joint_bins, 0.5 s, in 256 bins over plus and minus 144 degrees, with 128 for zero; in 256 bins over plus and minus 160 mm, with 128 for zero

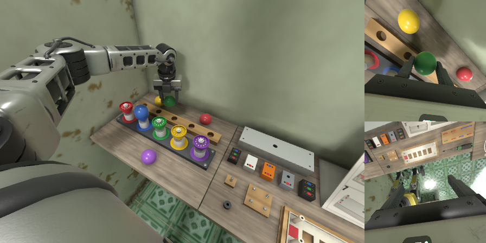R joints 13 124 20 122 -43 97 -143, 265 -305 1211, 0 0 -100, 0 -100 0, 110. L joints 81 54 -92 72 -96 77 -131, 526 386 904, 6 4 -100, 50 -87 0, 53. Torso joints 443. Base. Head 33 46. Camera 108 44 1317, 58 38 -72, 55 -84 0

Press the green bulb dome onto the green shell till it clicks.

128 128 128 128 128 128 128 255 131 142 130 157 127 134 143 110 128 128 128 128 128 128
